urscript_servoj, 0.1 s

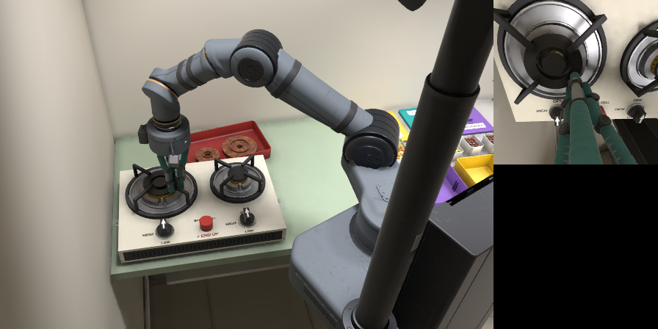R joints 24 -65 52 74 -17 63 1, 552 235 117, 1 0 -100, 39 -92 0, 15. Torso joints 795. Base. Camera -287 565 987, 62 -41 -67, -54 -84 1
servoj([0.4241, -1.1349, 0.9080, 1.2891, -0.2981, 1.0959, 0.0180])
rq_move(226)
set_torso([0.795])
set_base([0.000, 0.000, 0.0000])

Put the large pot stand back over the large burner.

servoj([0.4213, -1.1334, 0.9064, 1.2891, -0.3029, 1.1008, 0.0200])
rq_move(255)
set_base([0.000, 0.000, -0.0001])
